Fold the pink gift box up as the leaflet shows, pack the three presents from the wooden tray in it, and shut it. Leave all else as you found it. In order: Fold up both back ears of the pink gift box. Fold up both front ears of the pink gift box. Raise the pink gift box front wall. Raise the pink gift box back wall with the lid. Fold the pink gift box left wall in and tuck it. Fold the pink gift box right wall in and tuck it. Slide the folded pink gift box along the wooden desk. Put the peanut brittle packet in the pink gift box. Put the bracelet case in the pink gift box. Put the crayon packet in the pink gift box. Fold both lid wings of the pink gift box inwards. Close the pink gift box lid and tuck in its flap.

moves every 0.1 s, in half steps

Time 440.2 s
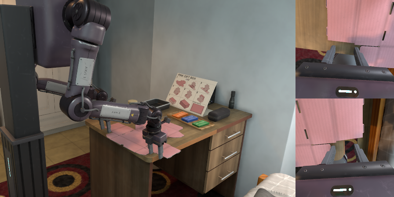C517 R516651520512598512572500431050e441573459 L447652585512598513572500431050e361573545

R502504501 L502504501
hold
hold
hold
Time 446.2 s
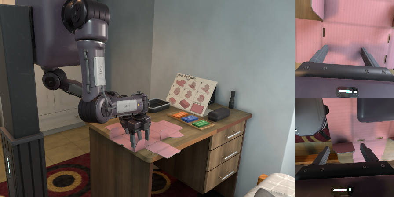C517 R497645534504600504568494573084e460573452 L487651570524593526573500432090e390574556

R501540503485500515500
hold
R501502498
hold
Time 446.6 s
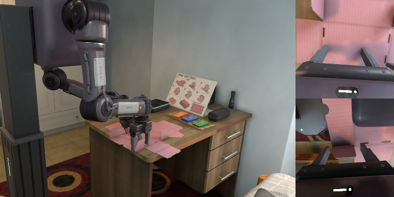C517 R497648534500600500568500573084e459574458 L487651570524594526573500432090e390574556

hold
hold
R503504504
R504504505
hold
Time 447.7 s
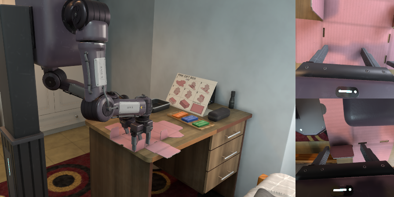C517 R498648535500600500568500573084e460574459 L487651570524594526573500432090e390574556

R512492511
R512484511 L496532500
R510480510
R513476514
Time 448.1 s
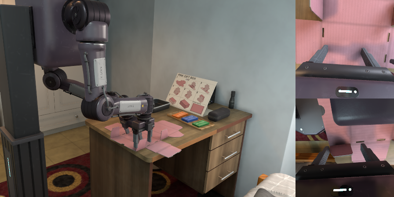C517 R500645536500600499568500573085e459574462 L488651569524593526573500432091e390574556

R516476520
R499510497500500500500 L502504501500500500500
hold
hold
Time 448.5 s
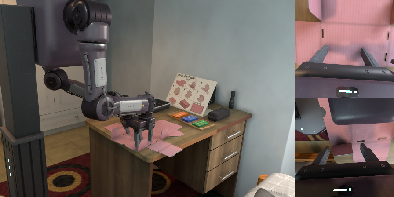C517 R501645537499600499568501573084e459575462 L489651570524593526573500432090e390574556

hold
hold
R496504495500494500500 L496510498
R498510492501490498500 L496514498
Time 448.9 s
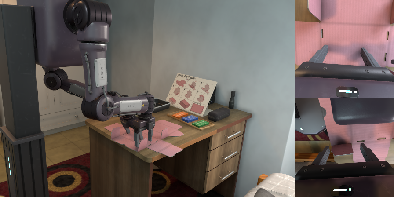C517 R500644536500600499567501574084e459574462 L489651570525593526573500432090e390574556

R499516493501492498500 L496520498
R499518497 L496524498
hold
R502508501
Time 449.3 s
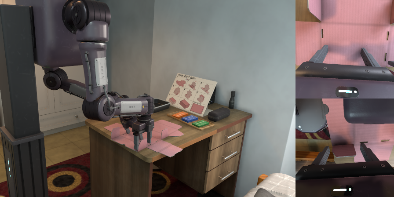C517 R500647535500600500564500577084e461574460 L489651570525593527573500432090e390573556

hold
hold
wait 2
R498502499
R496502498
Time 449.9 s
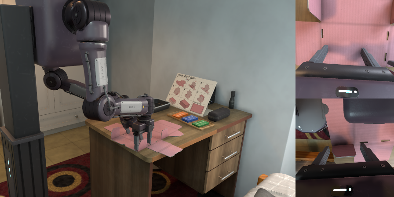C517 R500647535500600500564500577084e461574460 L489651570525593527573500432090e390574556

hold
hold
hold
R505502507
R511500513
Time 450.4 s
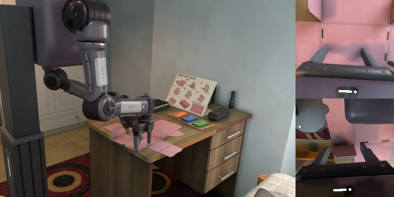C517 R500647535500600500564500577084e461574460 L489651570525593527573500432090e390574556

R510498510
R506496506
R507486508
R511478513
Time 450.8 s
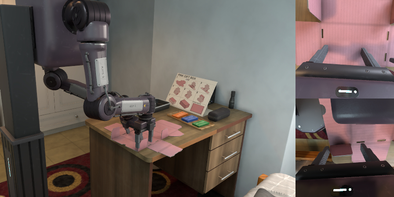C517 R502645537500600499564500577085e461574463 L489651570525593527573500432090e391574556

R513476518
R517476523 L494526499
R523476529
R528480533
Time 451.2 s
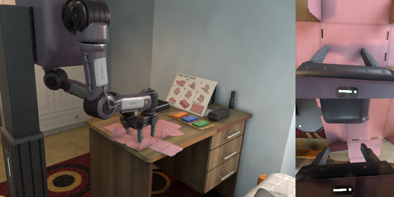C517 R505639540500600499564501577086e460575468 L489651570525593527574500433090e391573555

R531488540
R535496544
R536506547505500498506 L493526496
R535518544
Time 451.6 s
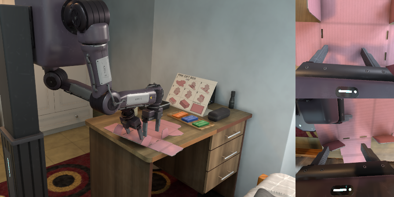C517 R511635547498600496564504577086e465573478 L489651570525593528574500433090e391573555

R527528535
R518534521 L492520498
L492494498
L492464498495502504500
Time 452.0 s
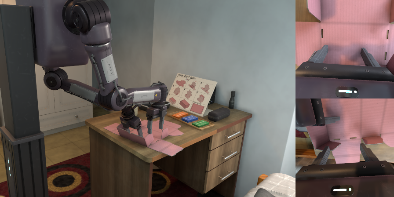C517 R516635554498600497564503577083e470572483 L488650570524593527574500432090e390574556

L496444498492498507500
R491528491 L498448499484496512500
L500454500482494517500
L498458495482494516500
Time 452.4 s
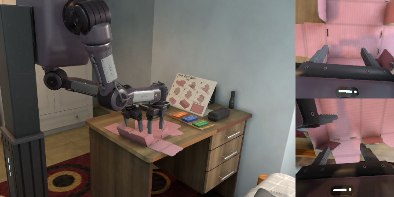C517 R515635553499600498564503577083e469572482 L488638570515597518575500434090e391573556

L482464479490496510500
L466474459
L462492457
L471508466500500500500
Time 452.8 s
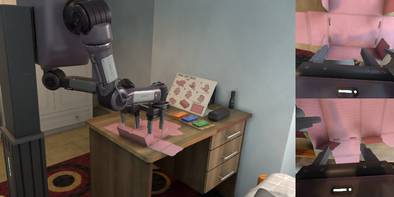C517 R515635553499600498564503577083e469572482 L483632564511599513577500436090e387574556

L485520481
L497524494
R495530493 L501524498
L499522497
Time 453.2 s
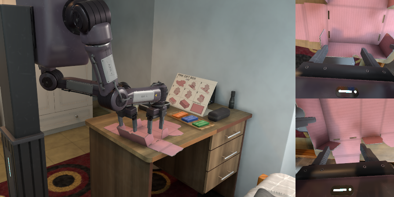C517 R515635553499600498564503577083e469572482 L480637560511599513577500436090e386574555

L499514497
L498506499
hold
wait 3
L502504501
